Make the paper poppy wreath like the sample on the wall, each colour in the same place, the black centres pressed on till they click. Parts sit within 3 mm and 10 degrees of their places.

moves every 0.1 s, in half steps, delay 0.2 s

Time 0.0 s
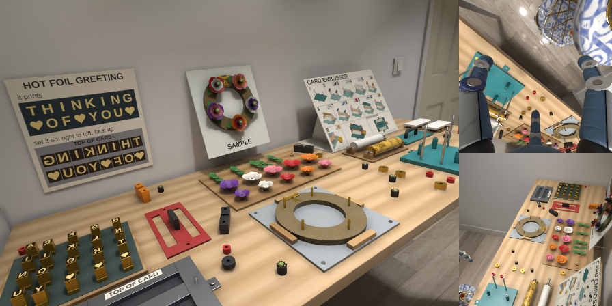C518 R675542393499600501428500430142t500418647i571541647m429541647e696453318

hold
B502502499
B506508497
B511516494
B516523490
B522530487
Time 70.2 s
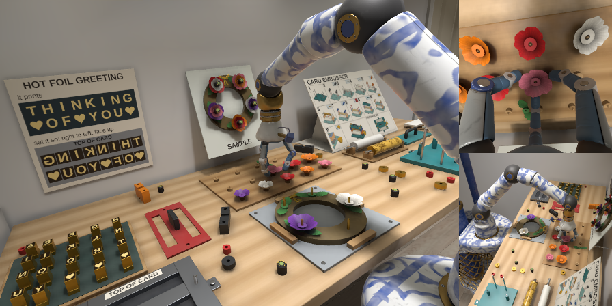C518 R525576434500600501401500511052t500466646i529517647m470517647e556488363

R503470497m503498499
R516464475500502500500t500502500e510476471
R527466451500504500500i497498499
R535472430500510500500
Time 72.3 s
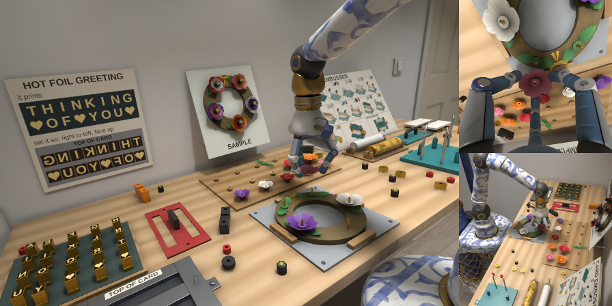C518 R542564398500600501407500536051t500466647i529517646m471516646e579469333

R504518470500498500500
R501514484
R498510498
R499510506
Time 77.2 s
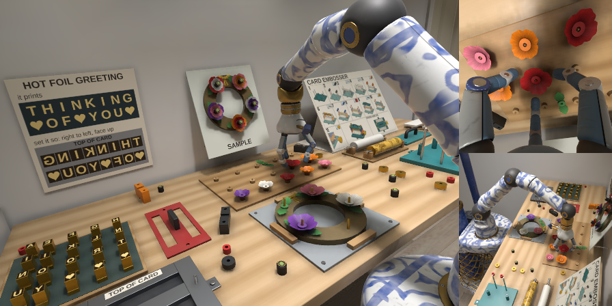C518 R542576444500600500403500525065t500459647i535520647m465520646e560490368

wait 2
Rt500503500i498499500m502499500
Rt500505500i496497500m504498500
Rt500505500
Rt500505500i496497500m504498500
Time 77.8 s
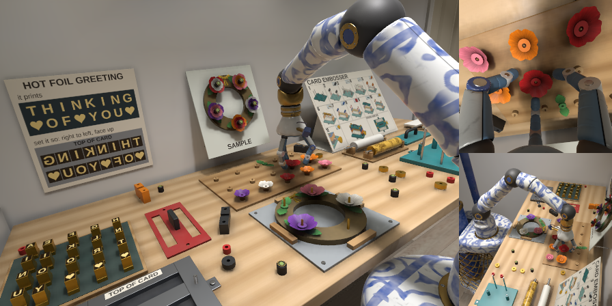C518 R542576444500600500403500525061t500462647i534520647m466519646e560490368

Rt500505500i495498500m504498500
Rt500501500i499500500m501500500
R500500500t500502499i497499499m503498499
hold
R500498500t500503499i496498499
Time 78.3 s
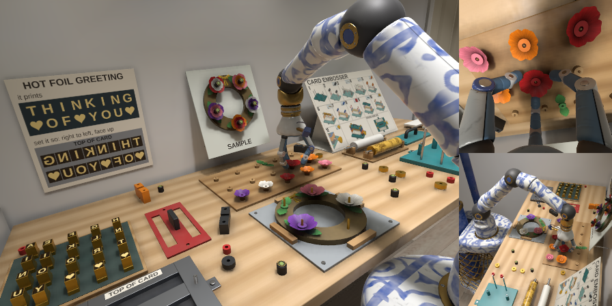C518 R542576444500600500403500525052t500467646i530517646m470517646e560490368

R500484500
R499468496500498500500m503499500
R489460473500492500500t500502500
R479462446500484500500
R469472424500476500500
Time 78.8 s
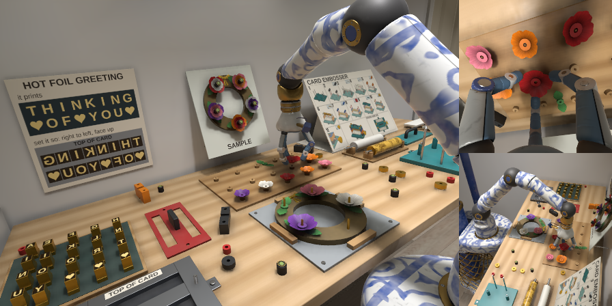C518 R541569440500600500402500521051t500467646i529517646m470517647e561487365

R463486412500472500500
R462492408498472500500
R462492408498472500500
R462492408498470500500
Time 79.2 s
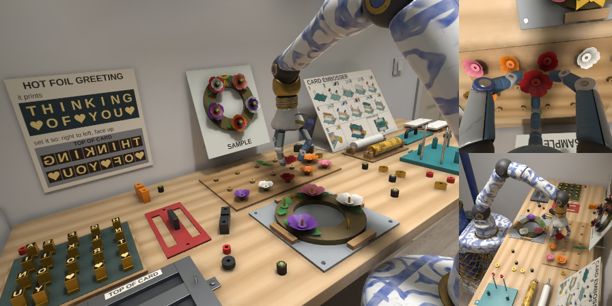C518 R534566424500600501400500504051t500467647i529517646m470517647e564478352

R462492408498470500500
R462492408498472500500
R464492410498472500500
R467494417498474500500
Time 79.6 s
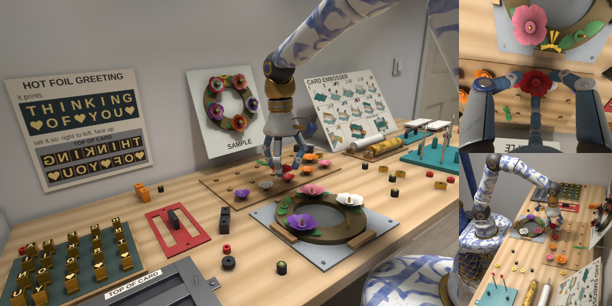C518 R526565404500600501402500482051t500467647i529517646m470517647e569472341

R472494431498478500500
R478496448498484500500
R485496464500490500500
R494498482500494500500
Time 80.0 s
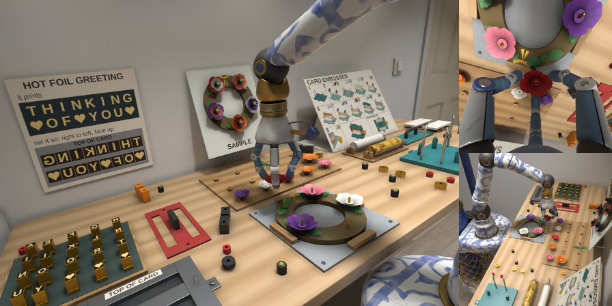C518 R520564388500600500406500466051t500467646i529517646m470517647e573470334

R499500496498498502500
hold
hold
R500498500
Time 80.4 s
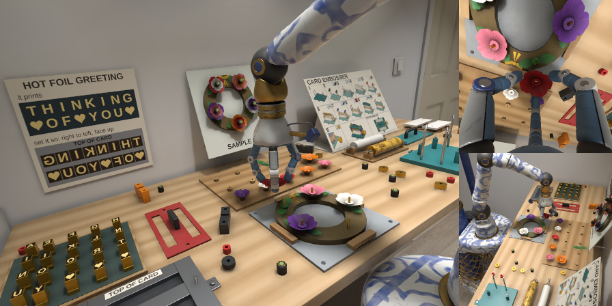C518 R520564386500600500407500464051t500467646i529517646m470517647e573470334

Ri498499500m503498499
hold
hold
R512510490
R523518480
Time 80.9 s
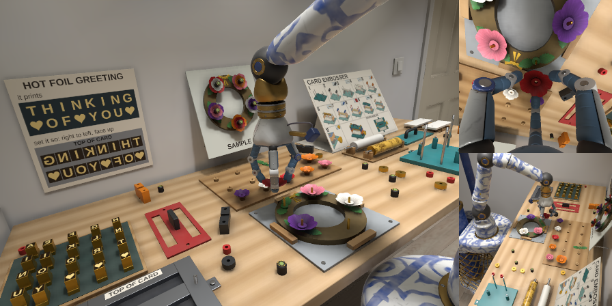C518 R519564386500600500407500464051t500467646i529517647m471517646e573470334

R525520479
R520518482
R510516490
R502512498
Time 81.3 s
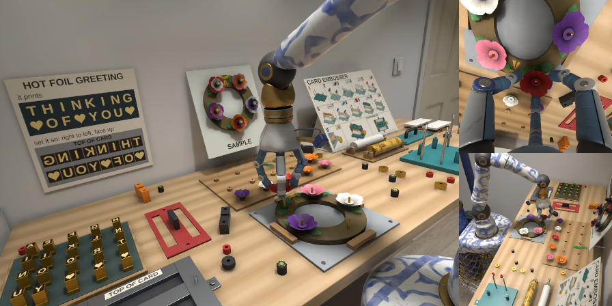C518 R524568382499600500407499464051t500467646i529517647m471517646e577469332

R497510503
R497508503
R498512502
R500516500
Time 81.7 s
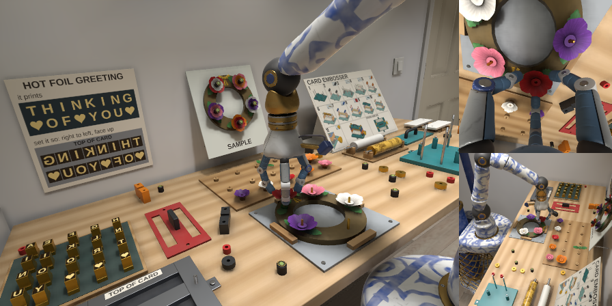C518 R524570382500600500407500464051t500467646i529517647m471517646e575469332

R500518500
R500518500i498498499m502498499
hold
hold
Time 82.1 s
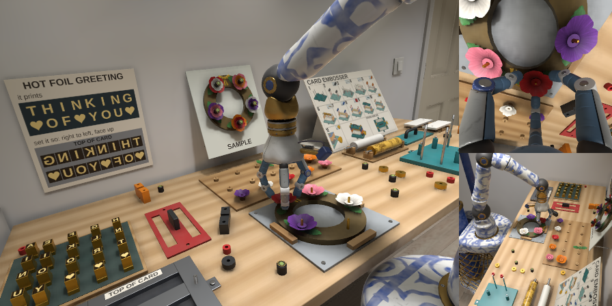C518 R524573382500600500407500464050t500467646i529517647m471517646e574470333

hold
R500500500
Rt500501500i499499500m501499500
Rt500499500i501500500m499500500
Ri501501500m499501500
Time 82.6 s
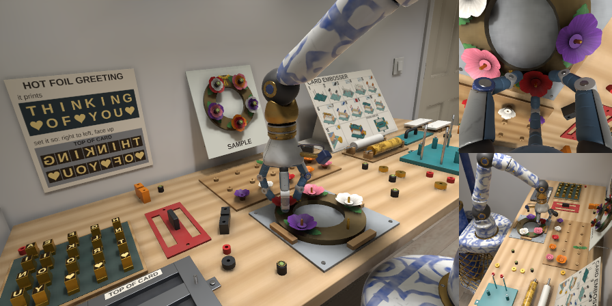C518 R524574382500600500407500464050t500467647i529516646m471516646e574470333

Rt500498500i502501500m498501500
Rt500498500i502501500m498501500
Rt500496500i503502500m497502500
Rt500496500
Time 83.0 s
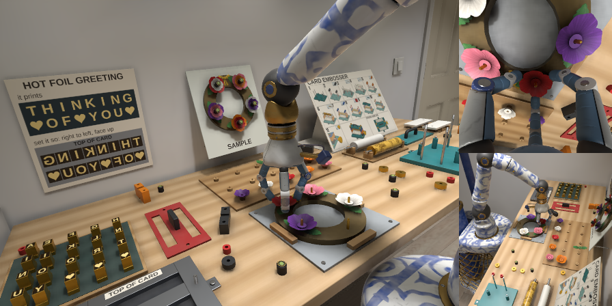C518 R524574382500600500407500464054t500465647i531517646m469517646e574470333

hold
Ri501501500
hold
R500488500
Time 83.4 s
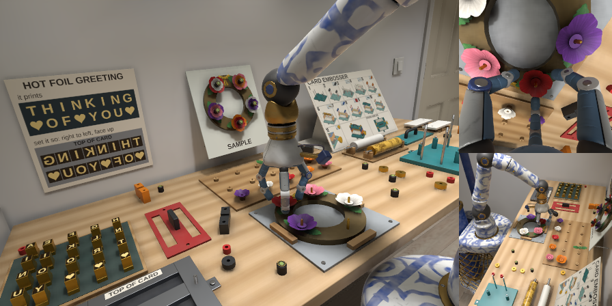C518 R524574382500600500407500464061t500461647i533519647m467519646e574470333

R500472502
R512466521
R528468549
R542480570
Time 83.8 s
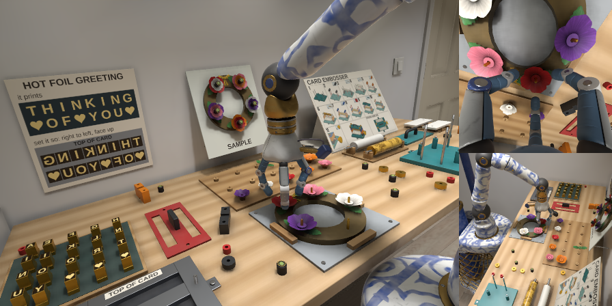C518 R525570384500600500407500464061t500461647i533519647m467519646e575469333

R550494582e484508525
R553504587500502498500
R551506589
R553506589
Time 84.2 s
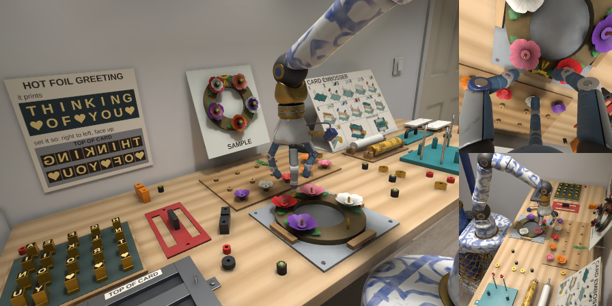C518 R535567401500600499407500464061t500461647i533519647m467519646e573471338

R553506589
R548506582
R544504573
R535502559
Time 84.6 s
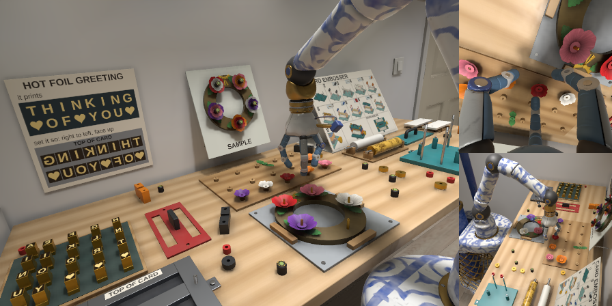C518 R545569420500600499407500464061t500461647i533519647m467519646e569475349

R524502542
R513502523
hold
hold
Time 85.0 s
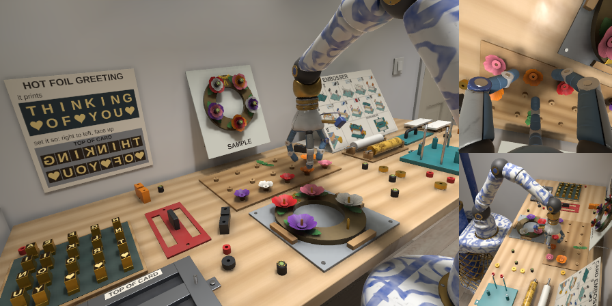C518 R551569430500600500407500465061t500461647i533519647m467519646e569478356

R500498500
hold
R500504500t500504500i497498500m502499500
R500518500t500505500i496498500m504498500
R498530502t500505500i496498500
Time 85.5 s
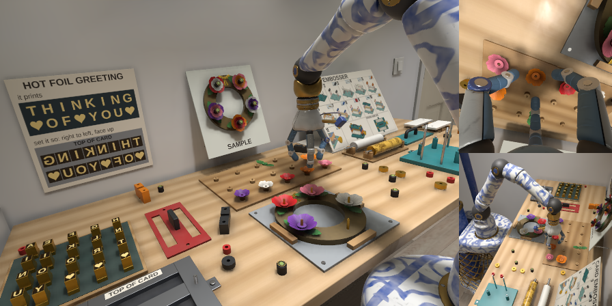C518 R551569430500600500407500465061t500461647i533519647m467519646e569478356

R497532503t500502500i498499500m501499500
R498526502500500502500t500506498i492496498m507496498
R500514500t500501500i499499500m501499500
Rt500504499i496498499m504498499
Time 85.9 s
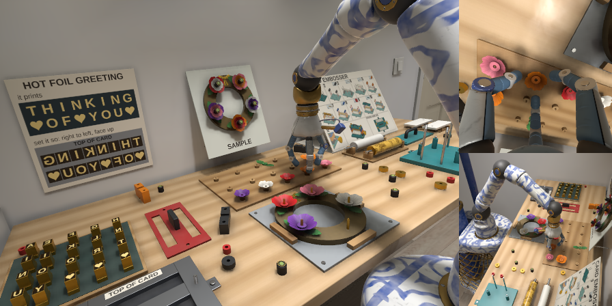C518 R551575430500600500407500465052t500466647i529517646m470517646e568480358

Rt500498501i503501501m498501501
R500500500i502501501
hold
hold
Rt500501500i499500500
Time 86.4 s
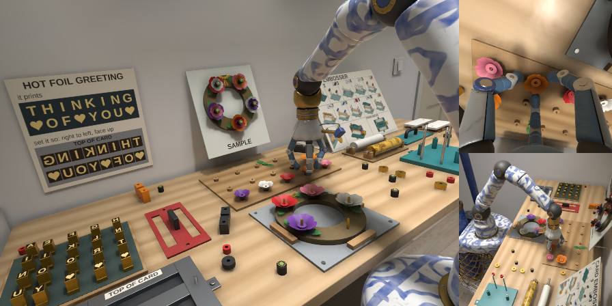C518 R551576430500600500406500465049t500468647i528516647m472516646e568480358

Rt500505500i495497500m504498501
hold
Rt500505500i495497500m504498500
Rt500505500i496498500m505497500
Rt500502499i497498499m504498499
hold
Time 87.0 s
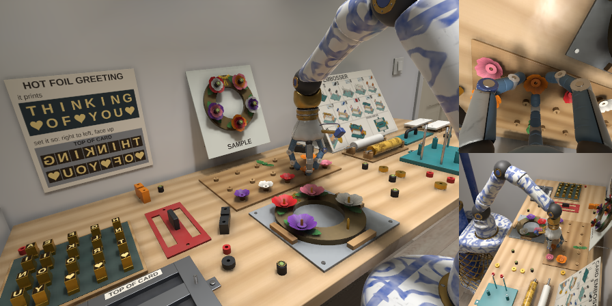C518 R551576430500600500406500465039t500473647i523513647m475514647e568480358

R500488500t500501499
R500470500
R496460479502508500500
R489458445500522500500
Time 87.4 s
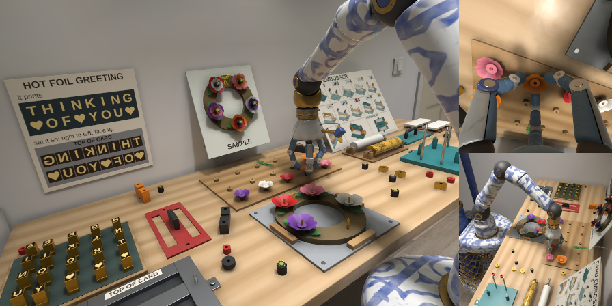C518 R551575430500600500406500465037t500473646i523512647m477514647e568479357

R485464417500532500500
R484476404500538498500
R484484403498540500500
R482486410498536500500
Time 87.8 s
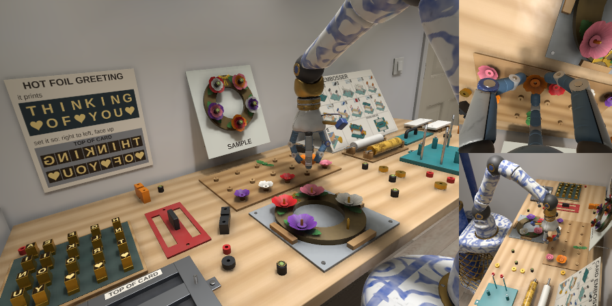C518 R548566415500600501401500485037t500474646i522512646m477514647e573472344

R487490428498528500500
R490494449498520500500
R494496470498512500500
hold
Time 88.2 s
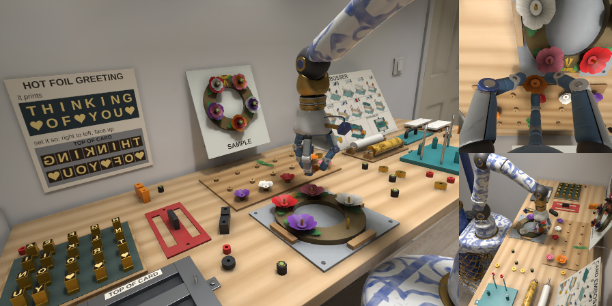C518 R546564400500600501400500505036t500474646i522512646m477514647e581468333

R500500498
Rm501498499
R500500500500500500500
hold
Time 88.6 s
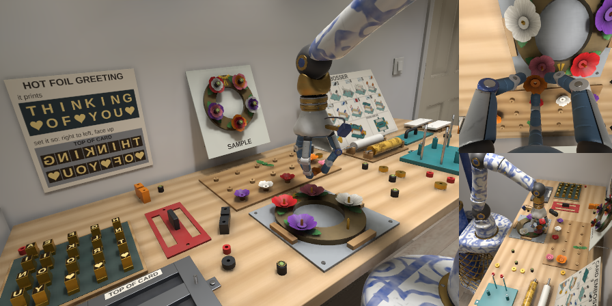C518 R545564397500600500400500509036t500474646i522512646m477513647e581468333

hold
R496508489
R492518478500502500500
R493520476
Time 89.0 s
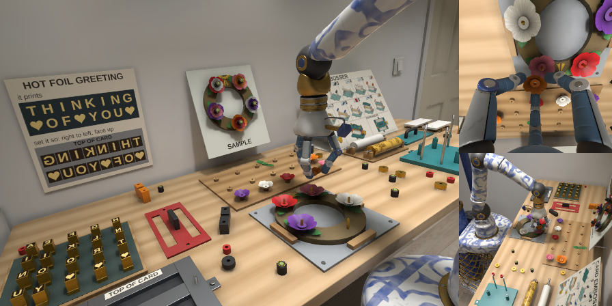C518 R545565397500600500400500509036t500474646i522512646m476513646e581468332

R494518478
R494514489
R496512499
R497510505
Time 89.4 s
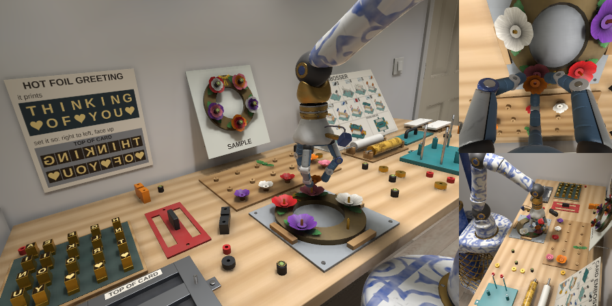C518 R543569392500600501400500510036t500474646i522512646m476513646e582468331

R499508506m502500500
R500510502
R500510500
R500506498m502499499
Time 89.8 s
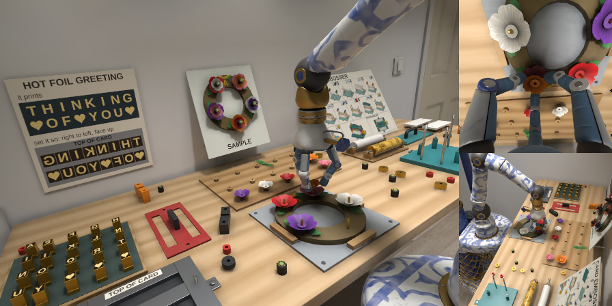C518 R543571393500600500400500510036t500474646i522512646m477513647e580468333

hold
hold
hold
Rt500501500i499499500m500499500
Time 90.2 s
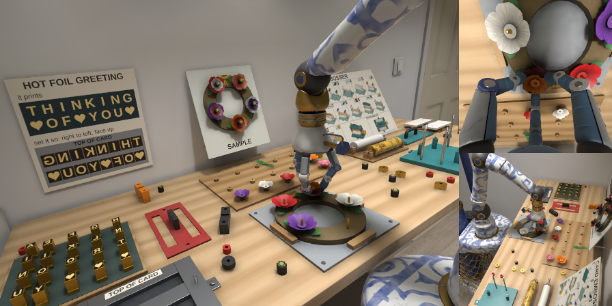C518 R543572393500600500400500510036t500474646i522512646m477513646e580468333

Rt500499500i499500500m500500501
Ri501501500m499501500
Rt500498500i502501500m499501500
Rt500498500i503501500m498501500
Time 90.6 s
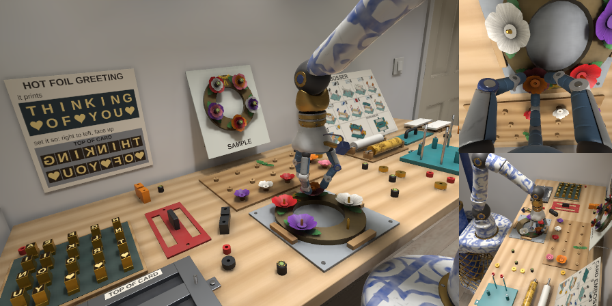C518 R543572393500600500400500510038t500473646i523513646m476514647e580468333

Rt500497500i503502500m497502500
Rt500496500i505503500m496502500
Rm497502500
hold
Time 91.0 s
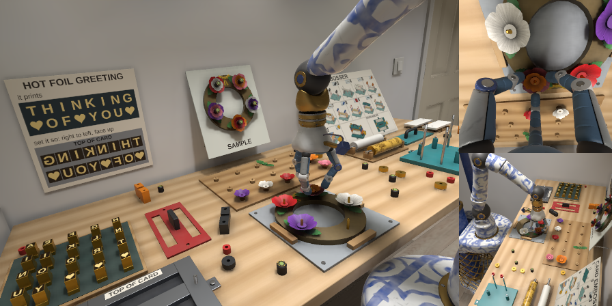C518 R543572393500600500400500510046t500469646i527515647m473516647e580468333

Rt500499500i501501500
R500492500
R500476500
R485468511500504500500
R457472530500508500500
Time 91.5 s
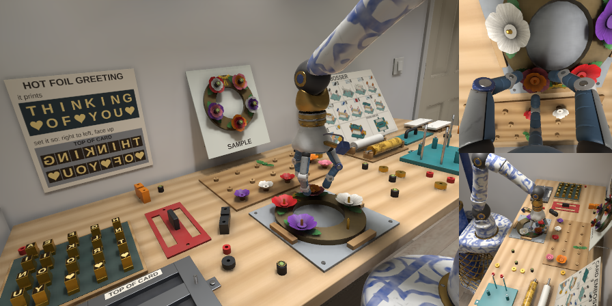C518 R543570393500600500400500510049t500468646i529516647m472516647e581468332

R435488545500510500500
R426504552500512500500e426526539
R426514552500514500500
R429516546500512500500
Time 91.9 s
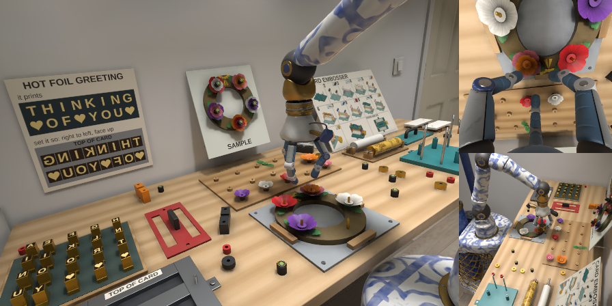C518 R533566400500600500401500516049t500468646i529516647m472516647e570471338

R445512537502510502500
R462508527502506502500
R478504516502504500500
hold
